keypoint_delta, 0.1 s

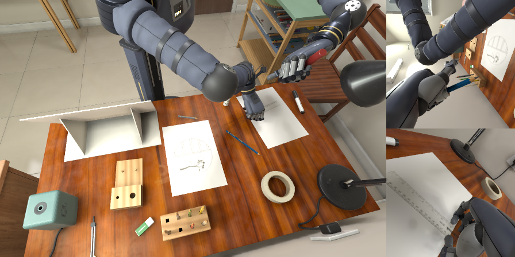R 284 700 481, 0 100 0, 56 0 -83, 12, tips 17 27 107, 18 65 108, 7 44 66, -10 42 60, -22 41 54. L 286 383 347, -4 64 -77, 100 6 0, 0, tips 65 -95 79, 22 -47 74, 5 -46 71, -12 -44 66, -29 -43 61. Base. Camera 708, 2 86 51, 100 -3 0

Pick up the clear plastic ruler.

R500497500507500490493500510t500504498i501495497m500500500r500500500l500500500 L500500500t499499500i500500497m500499497r500500497l500500499 B500500500
